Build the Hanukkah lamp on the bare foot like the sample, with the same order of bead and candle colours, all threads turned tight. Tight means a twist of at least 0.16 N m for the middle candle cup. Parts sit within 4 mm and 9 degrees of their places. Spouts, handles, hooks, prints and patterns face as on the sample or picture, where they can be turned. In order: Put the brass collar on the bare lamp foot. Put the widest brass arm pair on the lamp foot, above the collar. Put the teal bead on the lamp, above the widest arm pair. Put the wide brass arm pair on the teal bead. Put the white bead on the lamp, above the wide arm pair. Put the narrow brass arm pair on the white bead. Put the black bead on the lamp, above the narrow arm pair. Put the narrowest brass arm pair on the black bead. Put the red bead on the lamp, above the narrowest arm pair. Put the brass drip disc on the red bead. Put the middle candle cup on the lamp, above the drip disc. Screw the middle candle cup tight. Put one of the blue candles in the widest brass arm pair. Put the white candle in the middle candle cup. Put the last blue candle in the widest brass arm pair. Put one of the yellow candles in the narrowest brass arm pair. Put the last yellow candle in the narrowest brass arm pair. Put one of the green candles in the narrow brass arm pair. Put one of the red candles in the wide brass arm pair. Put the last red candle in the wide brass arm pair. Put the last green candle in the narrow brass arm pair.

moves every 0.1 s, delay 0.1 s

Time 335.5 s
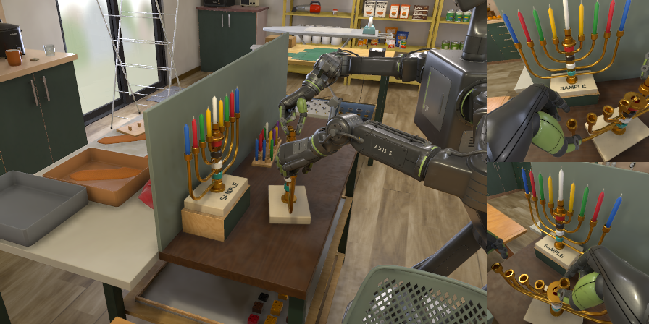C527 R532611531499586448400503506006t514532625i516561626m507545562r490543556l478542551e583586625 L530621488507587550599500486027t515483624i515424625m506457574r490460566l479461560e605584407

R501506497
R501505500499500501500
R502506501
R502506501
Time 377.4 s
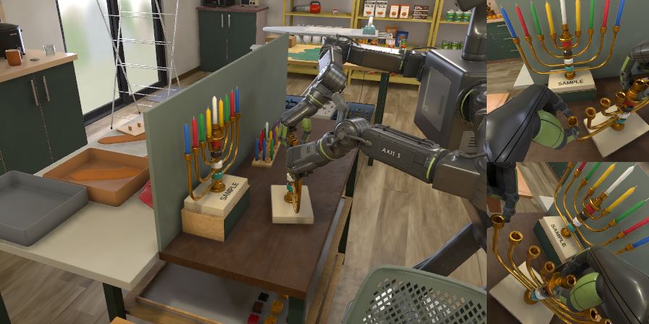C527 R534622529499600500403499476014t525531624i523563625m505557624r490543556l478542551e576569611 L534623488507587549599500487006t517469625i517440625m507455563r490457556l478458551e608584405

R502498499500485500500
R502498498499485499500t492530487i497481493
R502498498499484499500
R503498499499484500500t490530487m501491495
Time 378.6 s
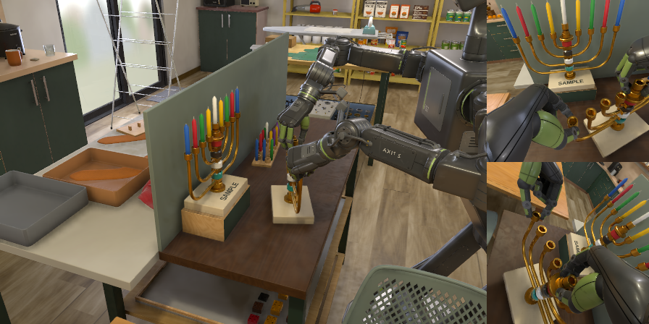C527 R534622528499600500422499437016t517530624i524562625m506561624r490543556l478542551e578571617 L535623488507587550599500487006t517469625i517440625m507455563r490457556l478458551e608584405

Rt502499500i500502500m500501500
Rt502497500i500504500m500503500
Rt501496500i500505500m500505500
Rt499491500i500511500m500511500r500500503l501498502
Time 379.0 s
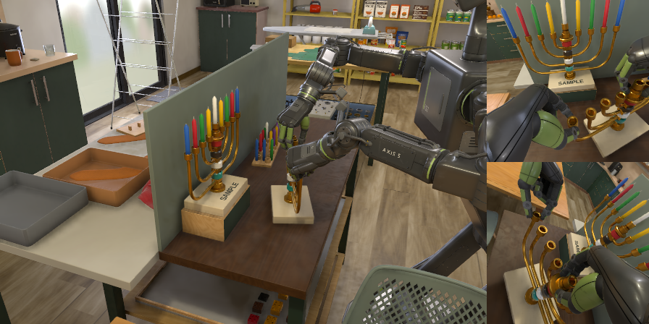C527 R534622528500600500422500437021t519528624i524564625m506563624r490543556l478542551e578571617 L535623488507587550599500487006t517469625i517440625m507455563r490457556l478458551e608584405

Rt497493500i500508500r500499504l501498505
Rr500498507l500499504
Rt498499500i499500500r500499504l500499503
R502497501500504500500m501500500r499500503l500500502
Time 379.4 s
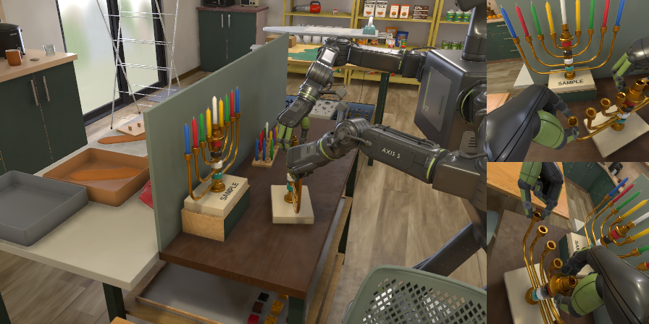C527 R534622528500600500422500437039t516520624i524574625m506573625r490541562l478540555e578571617 L535623488507587550599500487006t517469625i517440625m507455563r490457556l478458551e608584405

R501496502500509500500r500500502
R500494506500513500500m500500501r500500502l501500502 Lt500482494i501517494
R500492511500517500500m500500501r500500502
R500491521500519500500l500500502 L500498501
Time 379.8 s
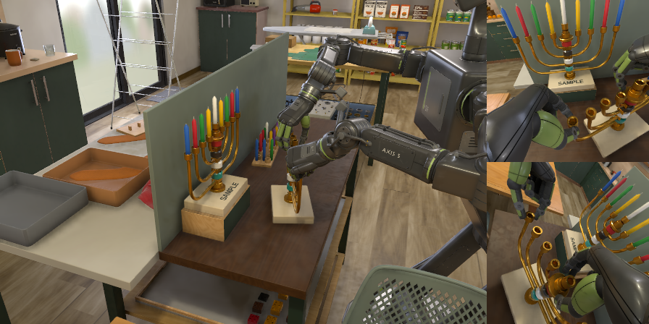C527 R534621529500600500416500446038t516520624i523573625m506573625r490541564l478539557e578570616 L535623488507587550599500487006t517469625i516440625m507455563r490457556l478458551e608584405

R501493529501518500500r500499501 L499499501
R503499534501518500500r500499501l500500501 L499499501
R506504532500517500500 L499499501
R506507525500513500500 L499499501
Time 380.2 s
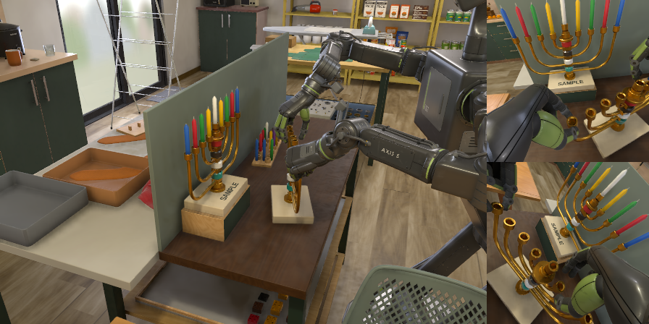C527 R534619542500600500403500475038t516520624i523573625m506573625r490540566l478539559e582568623 L534623488507587550599500486006t516469624i516440625m507455563r490457556l478458551e608584405

R505508517500509500500 L499499501
R503505509501505500500 L499499501
R502501503
hold
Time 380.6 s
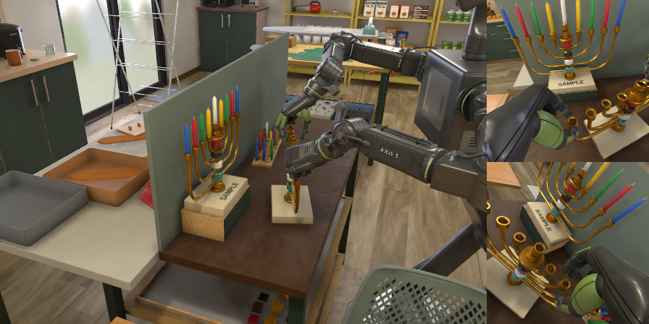C527 R536622548500600500401500486038t516520624i523573625m506573625r490540566l478539560e583569626 L533623488507587550599500486006t516469624i516440625m507455563r490457556l478458551e607584405

hold
hold
hold
Rt499505500i500496500m500495500
hold
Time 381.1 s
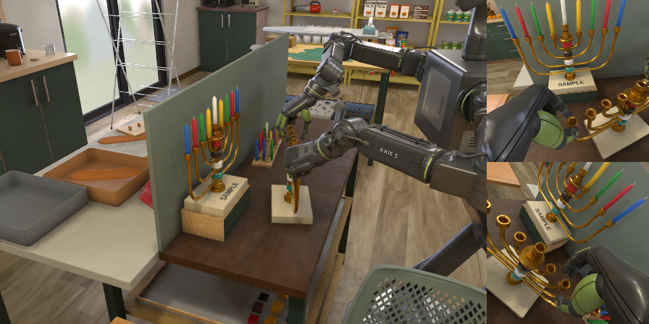C527 R536622548500600500401500486036t515521624i523572625m506572626r490540566l478539560e583569625 L533623488507587550599500486006t516469624i515440625m507455563r490457556l478458551e607584406

Ri500496500m500494500
Rt500504500i500496500m500495500
Rt500504500i500496500m500495500
Rt500504500i500496500m500494500
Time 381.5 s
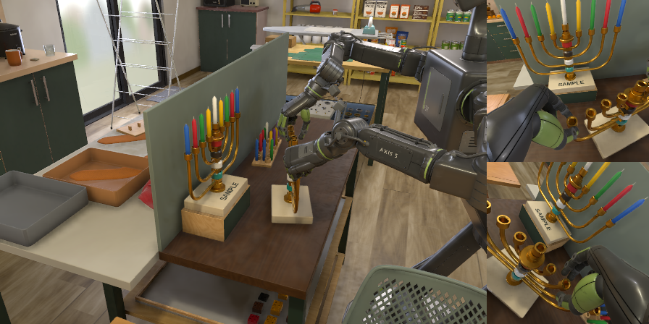C527 R536622548500600500401500486026t515526624i523567625m506566626r490540566l478539560e583569625 L533623488507587550599500486006t516469624i515440625m507455563r490457556l478458551e607584406

Rt500504500i500496500m500494500
Rt500504500i500496500m500494499
Rt500504500i500496500m500499499
Rt500499500i500496500
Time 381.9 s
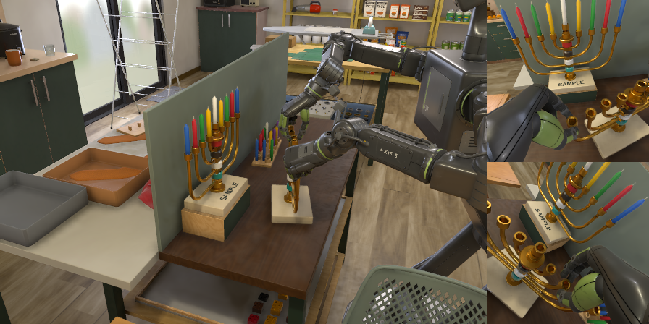C527 R536622548500600500401500486017t515530625i523562625m506560626r490540566l478539560e583569625 L533623488507587550599500486006t516469624i515440625m507455563r490457556l478458551e607584405

Ri500496501
Rt500502500i500499500
Rt501509498i500498499m500496499r500500499l500500499
Rt501514497i499496498m500494498r500500497l501500497
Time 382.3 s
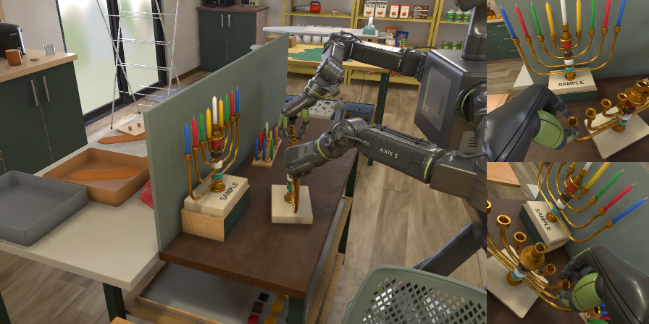C527 R536622548500600500401500486015t515530625i524559625m506561625r490540566l478539559e583569625 L533623488507587550599500486006t516469624i515440625m507455563r490457556l478458551e607584405

Rt501511497
Rt500511497i499495498m499494497r500500497l501501497
Rr500500497
Rt500511496r500500497l500500498
Rt501512496r500500497l500500498
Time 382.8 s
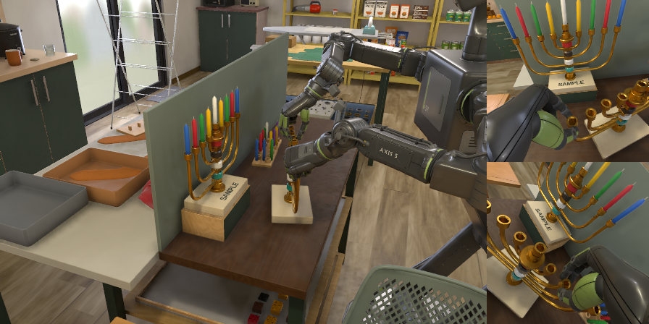C527 R536622548500600500401500486013t515532624i524559625m506560625r490540561l479540555e583569625 L533623488507587550599500486006t516469624i515440625m507455563r490457556l478458551e607584405

Rm500494497l500500498
Rr500501497l500501498
Rt500513496i499495498m500493497l500501498
hold
R500499501499498500500r500501499l500501499
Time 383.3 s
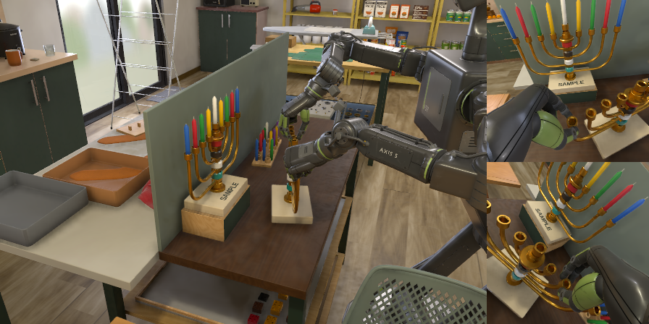C527 R536622548500600500401500486012t515532624i524559625m506560625r490541557l478541552e583569625 L533623488507587550599500486006t516469624i515440625m507455563r490457556l478458551e607584405

R498498501499494500500t501514496i499494498l500501499
R497498501500492500500r499501499
R497499502500492501500m500492497r499501499 Lt500483494
R498499502500494501500t500515495r500501499
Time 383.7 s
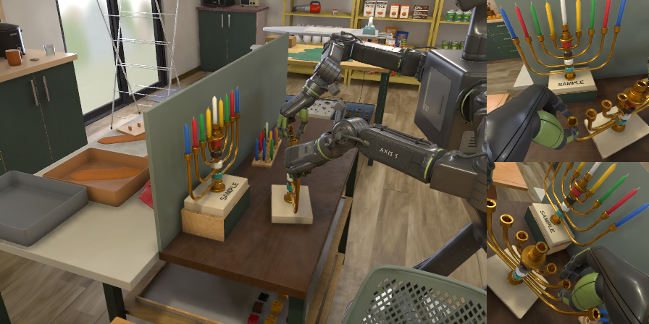C527 R535622548500600500403500478012t516532624i524558625m506560625r490542556l478542551e583569626 L533623488507587550599500486006t516469624i515440625m507455563r490457556l478458551e607584405

Rt500516495
Rr500501500
Rt499516495
R500498501
R500499501
R500501501
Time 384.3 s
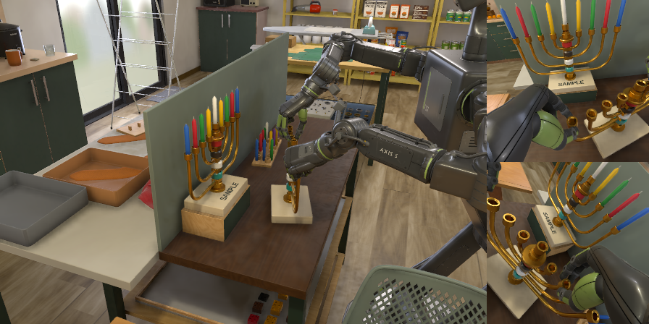C527 R534622548500600500403500474012t516532624i524558625m506559625r490543556l478542551e584570627 L533623488507587550599500487006t515469624i515440625m507455563r490457556l478458551e607584406

R501501501 L500500501
R502501501500501499500 L498500501500502500500
R502501501500502499500 L497499501500503500500
R502500501500502500500 L497499501500503500500
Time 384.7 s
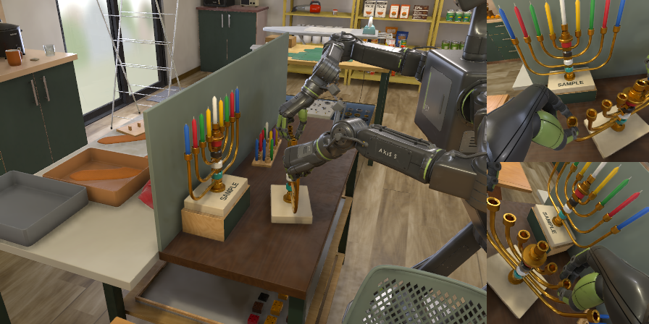C527 R534622548500600500403500475011t516532624i524558625m506559625r490543556l478542551e584570627 L533623488508587550599500485006t515469624i516440625m507455563r490457556l478458551e607584406

R503500501500502500500 L497499501500503500500
R503500501500502500500 L496499501
L497499502500502500500
hold
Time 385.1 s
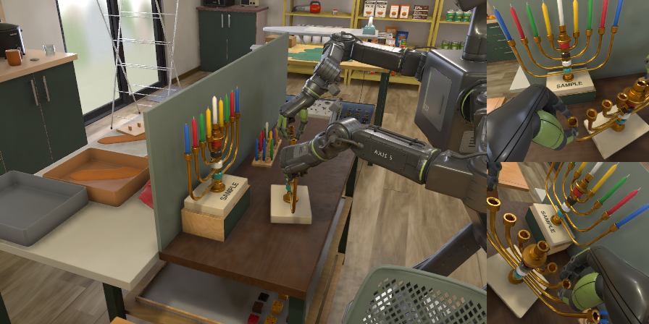C527 R535622548500600500403500478011t516532624i524558625m506559625r490543556l478542551e584570627 L531623488510586549598500481007t515470624i516441625m507455563r490457556l478458551e605585407

Rt498515495
hold
hold
hold
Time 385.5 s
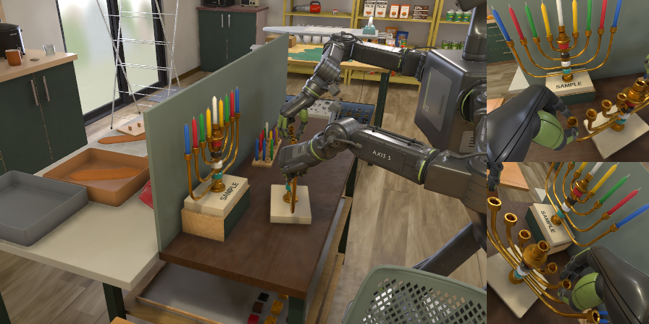C527 R535622548500600500403500478011t516533624i524558624m506559625r490543556l478542551e584570627 L531623488510586549598500481007t515470624i516441625m507455563r490457556l478458551e605585407

R501501501 L500500501
R501502501500501500500 L499501501499501500500
L499501501499502500500
Rt498515495i499496499 L498500501500502500500
R501501501 L498501502500502500500
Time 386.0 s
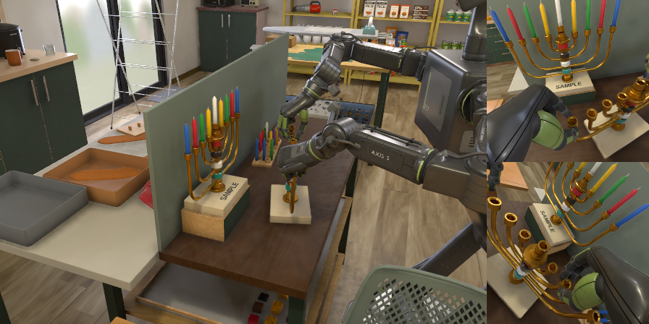C527 R535622548500600500402500479011t516533624i523558624m506559625r490543556l478542551e583570626 L530623488511587549598500479007t515470624i516441625m507455563r490457556l478458551e604585407

L498501502500502500500
hold
hold
hold
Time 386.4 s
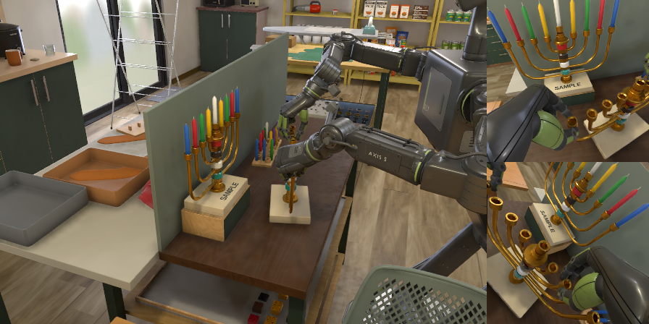C527 R535622548500600500402500479011t515533624i523558625m506559625r490543556l478542551e583570626 L529623488512586549597500477007t516470624i516441625m507455563r490457556l478458551e604585408

R501500501 L501500501
R501499501500499500500 L501499501500501500500
R500499501500498500500
L500500501
hold
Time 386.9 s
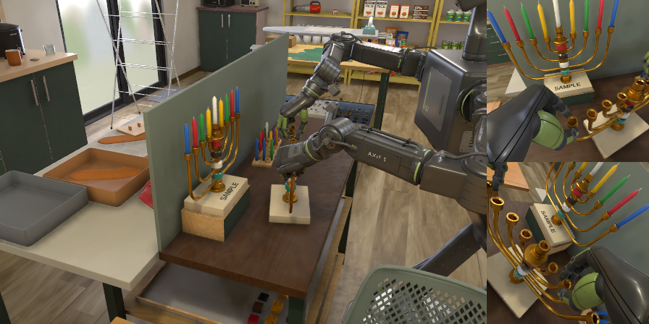C527 R535622548500600501403500477011t516533624i523558625m506559625r490543556l478542551e584570627 L529623488512586549597500476007t516470624i516441625m507455563r490457556l478458551e604585408

hold
Rt497516495i499497499m500492496
hold
Rt497512496i500497499m500494497
Rt499504499i500499500m500498500
Rt500499500i500501500m500501500
Rt500497500i500503500m500503500
Rt500495500i500505500m500505500
Rt499490499i500512500m500511500r500498503l501498502 Lt499482494i503517494
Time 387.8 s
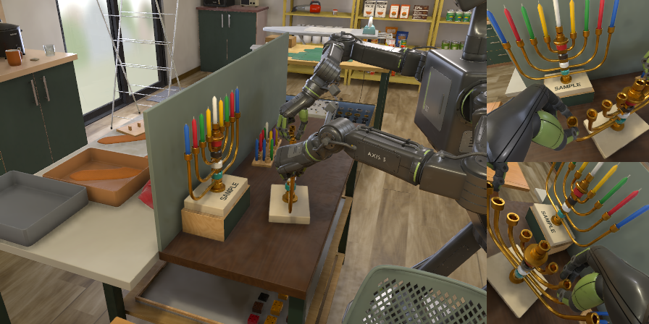C527 R535622548500600500403500477017t516530624i523560625m506562625r490543556l478542551e584570627 L529623488512586549597500476007t516469624i516441625m507455563r490457556l478458551e603585408

Rt499491500r500497504l500499503
R501499501t500495500r500498506l500498506
hold
Rt500501500l500500502
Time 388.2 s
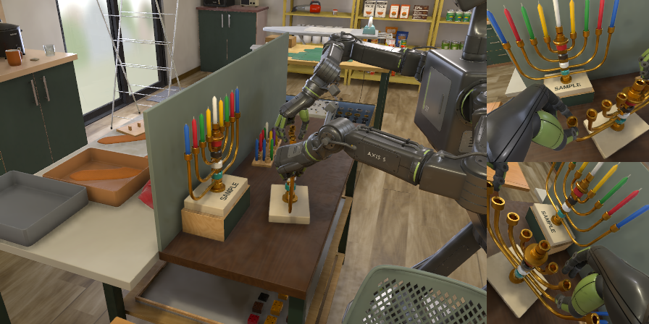C527 R535622548500600500403500477036t515521624i523571625m506572625r490540562l478540556e584570627 L529623488512586549597500476006t515469624i516440625m507455563r490457556l478458551e603585408

Rr500500502l501500502
Rr500500502
R501498500r500500502l501499502
R500494492r500500502
R499491482499501500500l500500501
R499492474500503500500
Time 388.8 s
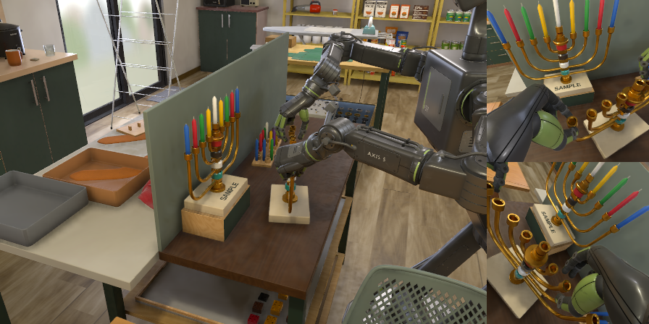C527 R534621545500600500403500477035t515522624i523572625m506572625r490540565l479539559e582569623 L529623488512586549597500476006t515469624i516440625m507455563r490457556l478458551e603585408

R498495471500504500500
R498498473500500501500
R499500480500494501500
R500501487499487500500
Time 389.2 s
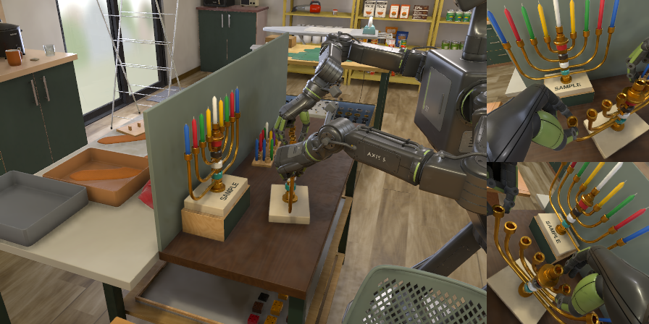C527 R533620533500600500402500478035t515522624i523572625m506572625r490540566l479539560e577568613 L529623488512586549597500476006t515469624i516440626m507455563r490457556l478458551e603585408

R501501493499483500500
R501502496499482500500
R501502497499482500500
R500501497500485500500
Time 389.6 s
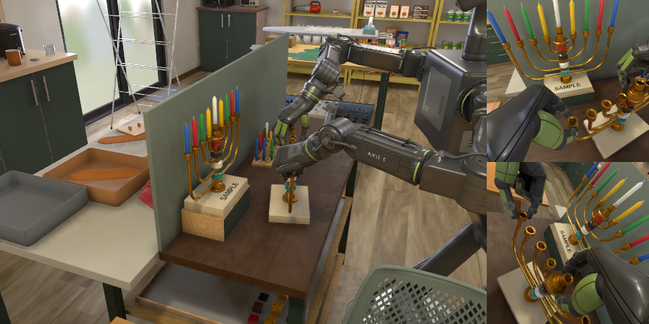C527 R533621530500600500411500455035t515522624i523572625m506572625r490540566l479539560e578570615 L529623488512586549597500476006t515469624i516440626m507455563r490457556l478458551e603585408

R500500499500490501500
hold
R502499501499499500500
hold
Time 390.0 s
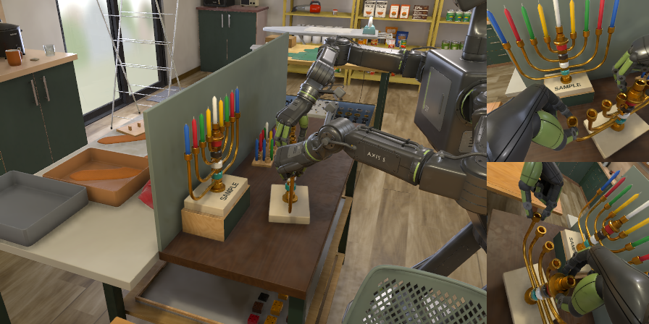C527 R533621529500600500417499444035t515522624i523572625m506572625r490540566l479539560e578571616 L529623488512586549597500476006t515469624i516440626m507455563r490457556l478458551e603585408

hold
R501501500t500504500i500497500m500496500
R502503500
R502502501501500500500t500504500i500496500m500496500
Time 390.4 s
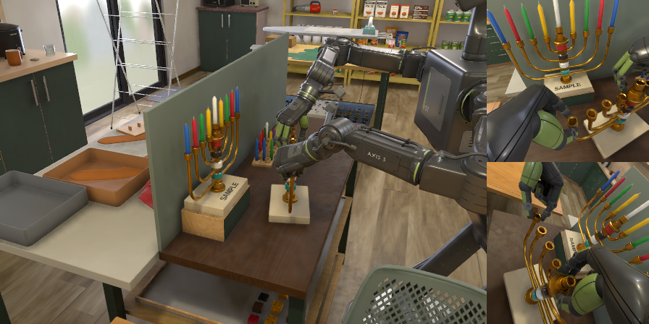C527 R533622529500600499417499444031t515524624i523570625m506570625r490540566l479539560e578572616 L529623488512586549597500476006t515469624i516440626m507455563r490457556l478458551e603585408

Rt500504500i500497500m500496500
Ri500497500m500496500
Rt500503500i500497500m500496500
Rt500503500i500497500m500496500
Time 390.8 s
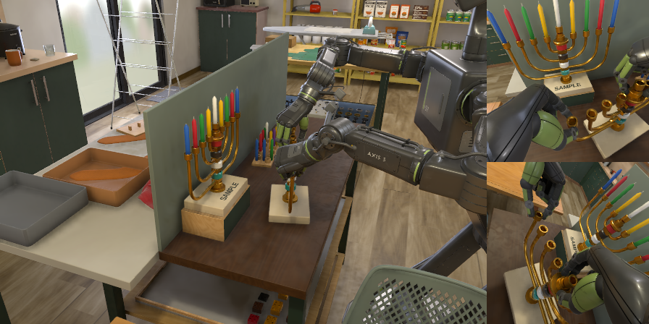C527 R533622529500600500417500444022t515528624i523566625m506565625r490540566l479539560e578571616 L529623488512586549597500476006t515469624i516440626m507455563r490457556l478458551e603585408

Rt500499500i500496500m500501500
Rt500501500i500501500m500501500
Rt501514497i499495499m500494498r500500499l500500499
Rt502524492i499490497m499488496r500500497l501500497
Rt501516495i499493498m500493497
Rt501519493i499491497m500491496r500500497l501501497
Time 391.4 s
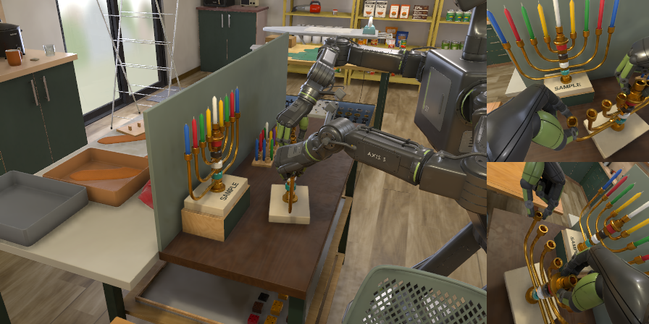C527 R533622529500600500417500444018t516531624i524564625m506563625r490540565l479539558e578571616 L529623488512586549597500476006t515469624i516440626m507455563r490457556l478458551e603585408

Rt502522492i498490497m500490496r500500497
Rr500500497l500500498
Rr500500497l500500498
Rl500500498
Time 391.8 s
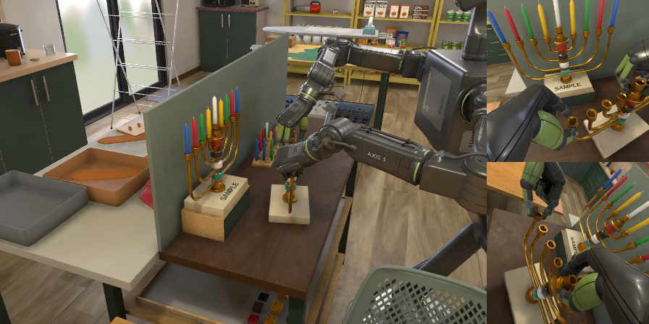C527 R533622529500600500417500444018t516531624i523564625m506563625r490540560l479540554e578571616 L529623488512586549597500476006t515469624i516440626m507455563r490457556l478458551e603585408

Rr500501497l500501498
hold
R501499500500502500500
R501499500500508500500r500501499l500501498
R500498500500515500500
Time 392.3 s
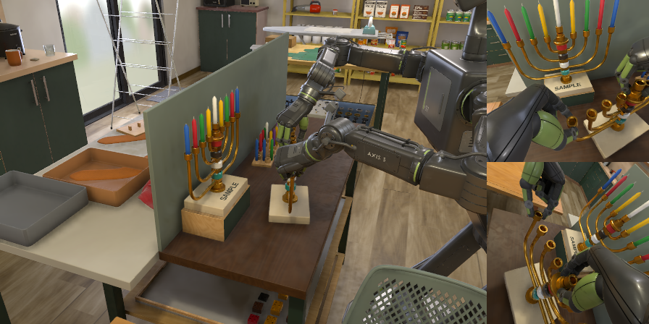C527 R533622529500600500416500445018t515531624i523564625m506563625r490541557l479541552e578571616 L529623488512586549597500476006t515469624i516440626m507455563r490457556l478458551e603585408

R500498501500518500500
R500498501500519500500t504524491i499489496m499489495r499501499
R500498501500519500500t506527489i498488495m499487494
R500498501500519501500t507530487i498487495m499485493
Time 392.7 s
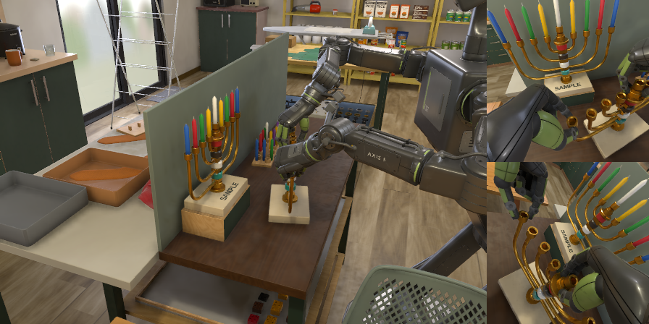C527 R533622529501600500406500467017t512531624i524563625m506564625r490542556l478541551e576570612 L529623488512586549597500477006t515469624i516440626m507455563r490457556l478458551e603585408

R500498502500519501500t509532486i497487495r500501500
R500498502500519500500
R500498502500519500500m500485493
R501498502501519500500
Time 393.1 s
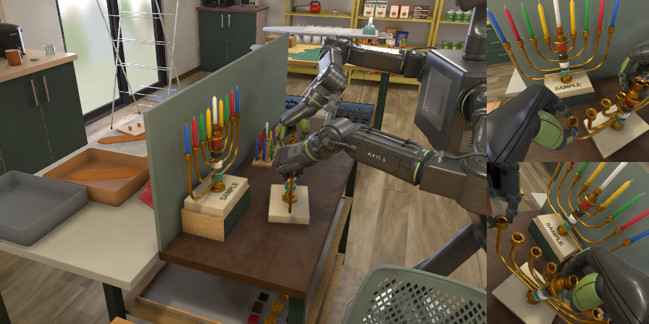C527 R533622528500600499400500494017t512531624i523562624m506563625r490543556l478542551e575569606 L529623488512586549597500477006t515469624i516440626m507455563r490457556l478458551e603585408

R501498502501518500500
R501498502500517500500 L502499501
R501498502500512500500
R501498501500508500500t510532486i498486495m499484493
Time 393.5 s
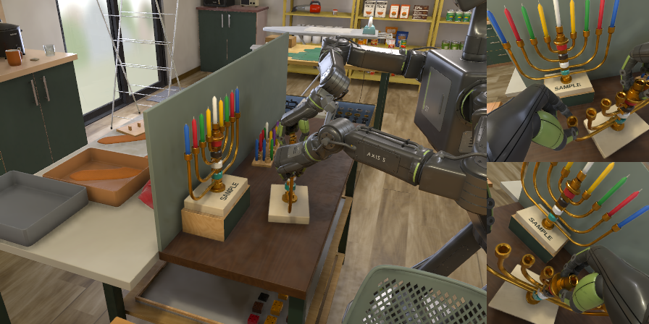C527 R533622529500600500402500520017t512531624i523563624m507564625r490543556l478542551e573568600 L529623488512586549597500476006t515469624i516440626m507455563r490457556l478458551e603585408

R501498502500505500500
R501498502500505500500
R501498501500505501500t511532486
R501498501500505501500
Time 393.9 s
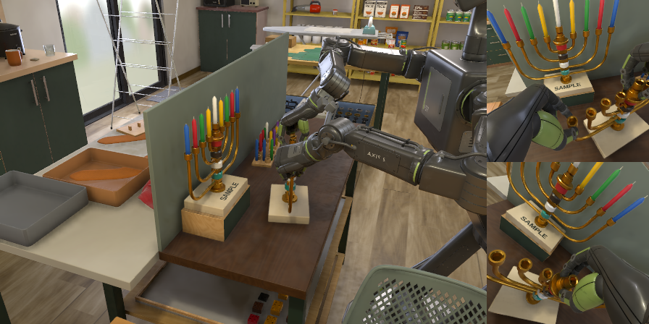C527 R533622529501600499404501529017t512531624i524562624m507564625r490543556l478541551e573568597 L529623488512586549597500476006t515469624i516440626m507455563r490457556l478458551e603585408

R501498501500505500500
R501498501500504500500
R501498501500504500500t512532485
R501498501500504500500
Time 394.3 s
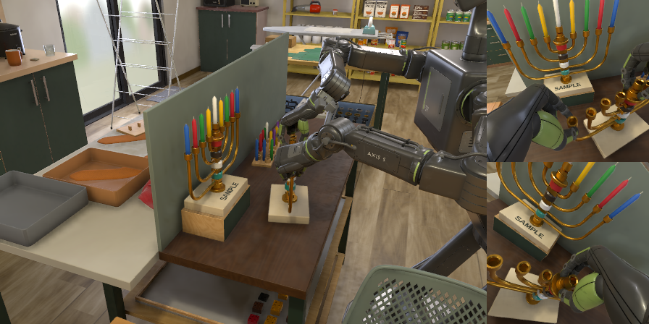C527 R533622529500600500406500535017t513531624i524562624m507564625r490543556l478542551e573568596 L529623488512586549597500476006t515469624i516440626m507455563r490457556l478458551e603585408

R501497501500505500500
R501498501500505500500
R501498501500507500500
R501497501500510500500
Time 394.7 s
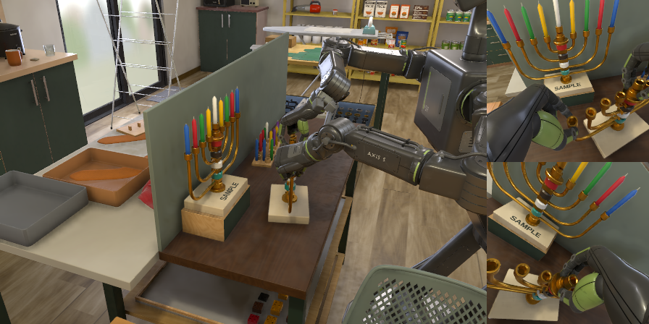C527 R533622529500600500409500541017t514532624i525563625m507564625r490543556l478541551e572568594 L529623488512586549597500476006t515469624i516440626m507455563r490457556l478458551e603585408

R501497501500509500500
R501499501500498500500
Rt514532485i496485494
hold
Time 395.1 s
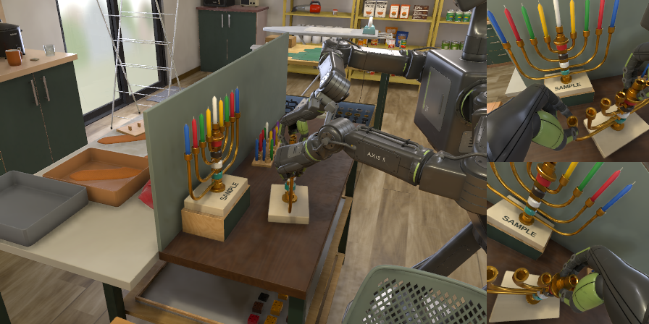C527 R533622529500600500411500546017t513532624i525563625m507564625r490543556l478541551e572568592 L529623488512586549597500476006t515469624i516440626m507455563r490457556l478458551e603585408

L501499501
hold
Rt510523491i498489496m498488494 Lt500488497i502513496
Rt503507498i499497499m499496499 Lt500496499i501504499
Rt500499500i500501500m501501500 Lt500501500i500499500
Rt501497500i500504500m501504500 Lt500503500i500497500
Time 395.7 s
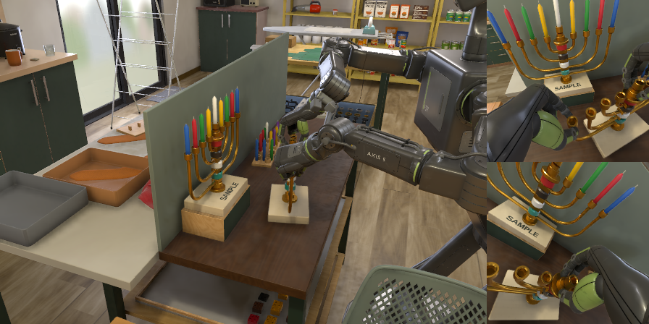C527 R533622529500600500410500544019t512530624i524564625m506565625r490543556l478541551e572568593 L529623488512586549597500476008t515470624i516438626m507455563r490457556l478458551e603585408

Rt501497500i500504500m501504500 Lt499505500i499494500m500500501
R502499501 Lt499509500i499490499m500500502r500501502l500500503
Ri500499500m500501500 Lt500505500i500493499m500501507r500502506l500501504
Rt501498500i500499500r500500503l500499501 Li500497500m500500506r500501504l501502506
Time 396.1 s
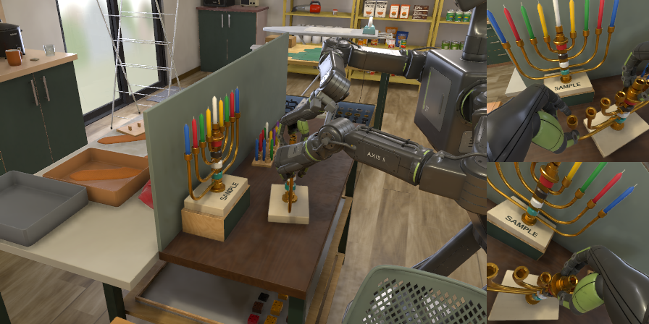C527 R533622529500600500411500545026t513527624i524567625m507568625r490543556l478541551e572568593 L529623488512586549597500476019t514477624i515431625m507455564r490458557l478458553e603585408

R501496501i500500501r500500504l500498505 L501496501m500500506r500503504
R501486501m499500500r500499503l500499504 L501487501m500500505r500502504l500500502
R501476507t501500500r500499502 L501479498m500501504l500500502
R501475525500503500500i500501500r500497504l501500502 L501478484m500500502
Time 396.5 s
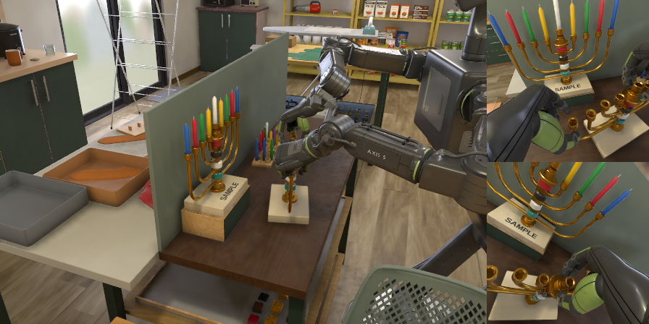C527 R533619529501600500411501545027t514525624i524567626m507568625r490542560l478540555e572567593 L529620488512586549597500476020t515477624i515429626m507456572r490461564l478460558e603585408

R500479542500506500500r500498504 L500482470m500500501r500499501
R500485552500507500500r500499504 L499488460r500499501l500501501
R500491555500507500500l500500502e514487541 L498494456r500499501
R499496555500508500500r500500502e516489540 L498497455
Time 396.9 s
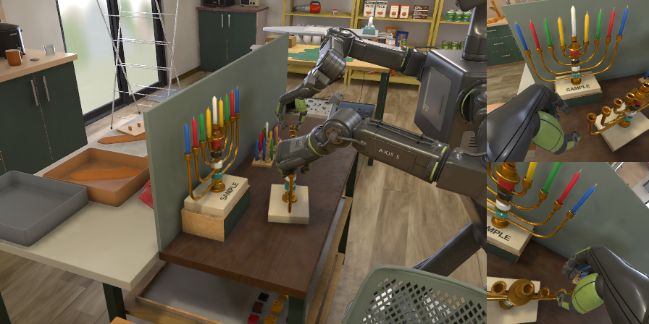C527 R532611547500600500415500552028t515526624i524568626m506568625r490540565l479540557e576562605 L528614474512586549597500476020t515477624i515429626m507457574r490460565l478461559e609583405

R499500555500508500500l500500502e517497539 L499497458
R499506555500508500500 L500498467
R500511554500508500500 L500498479
R500516553500508500500 L500498490
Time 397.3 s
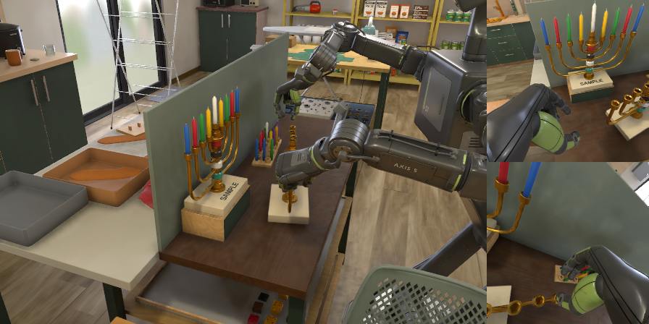C527 R532612570500600499422500562027t515526624i524568626m506568625r490540566l478540559e583560623 L527614457512586549597500476020t515477624i515429626m507457574r490460566l478461560e615582402

R500520552501507500500l501499501
R499523549501507500500
R500526547500507500500
R500531543500507500500
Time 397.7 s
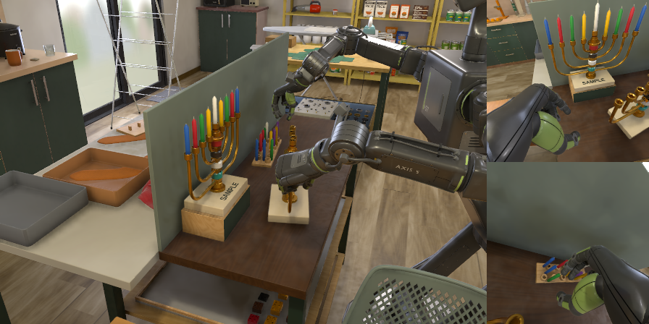C527 R531622592500600500429500570027t515526624i524568626m506568625r490540566l479539560e592566637 L527613456512586549597500476020t515477624i515429626m507457574r490460566l478461560e615582402

R500534537500506500500
R500531524
R501523511
R501512504501501501500
